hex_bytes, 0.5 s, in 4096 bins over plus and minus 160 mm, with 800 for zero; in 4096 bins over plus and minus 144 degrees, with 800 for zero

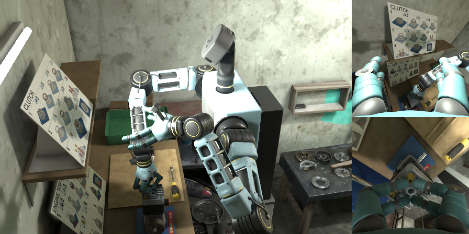R -145 1098 1119, 7 100 -6, 68 0 73, 5, tips 19 -10 109, 19 11 110, -19 8 109, -19 -8 109. L -136 666 953, -82 32 47, 41 -24 88, 112, tips 19 66 131, 19 -66 131, -19 -66 131, -19 66 131. Base. Camera 1305, -2 55 83, 100 3 0

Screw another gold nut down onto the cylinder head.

8297817F98288019AEFFF80083E7E88007C87DE8007EA7D68008167D6800800800800800800000800800800800800800800800800800800800800800800
